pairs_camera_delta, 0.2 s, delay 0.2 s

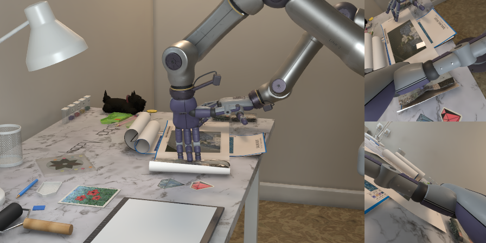R 114 32 1994, -44 86 27, -89 -44 -4, 98, tips 134 1 35, 28 115 137, 6 116 139, -21 151 116. L 31 82 1561, 9 95 -28, 0 -28 -96, 82, tips 134 0 35, 28 -115 137, 5 -82 138, -18 -116 134. Camera 1284, 0 -96 -26

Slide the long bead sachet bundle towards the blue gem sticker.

R: position x=+2 y=+7 z=+2 rotation rx=-0.5 ry=+0.5 rz=-1.6 grip=-3 thumb thumb_x=+0 thumb_y=+0 thumb_z=+0 index index_x=+0 index_y=+0 index_z=+0 middle middle_x=+0 middle_y=-4 middle_z=-1 ring ring_x=+0 ring_y=+0 ring_z=+0 | L: position x=-2 y=+7 z=-22 rotation rx=-0.4 ry=-1.8 rz=-0.6 grip=+1 thumb thumb_x=+0 thumb_y=+0 thumb_z=+0 index index_x=+0 index_y=+0 index_z=+0 middle middle_x=+0 middle_y=+0 middle_z=+0 ring ring_x=+1 ring_y=+1 ring_z=+0
